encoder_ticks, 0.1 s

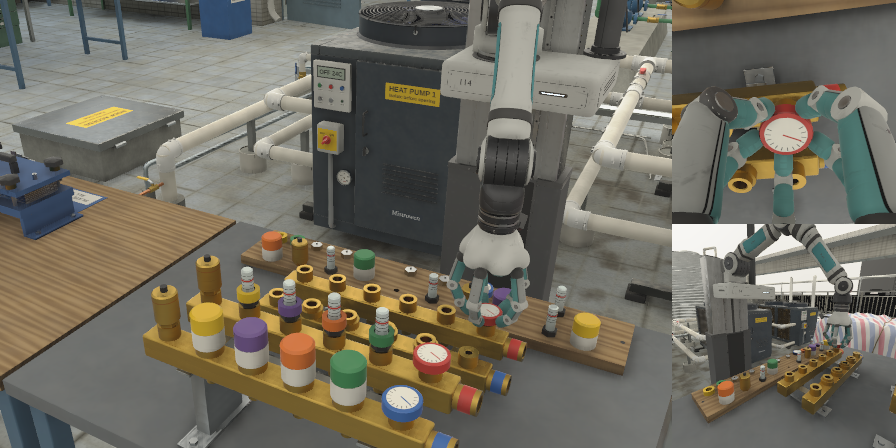R joints -16 55 86 0 39 -14, 634 170 111, 0 0 -100, 86 50 0, 40, tips 0 -27 146, 28 -8 146, 17 25 146, -17 22 146, -25 -8 146. Torso joints 868. Base. Camera 1520 390 712, -78 -43 -45, -49 87 0
1861,2675,3026,2047,2487,1893,40,0,-27,146,28,-8,146,17,25,146,-17,22,146,-25,-8,146,868,0,0,2048

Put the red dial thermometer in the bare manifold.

1861,2689,3020,2047,2480,1893,25,0,-15,142,13,-4,140,8,12,140,-7,9,139,-13,-4,140,868,0,0,2048
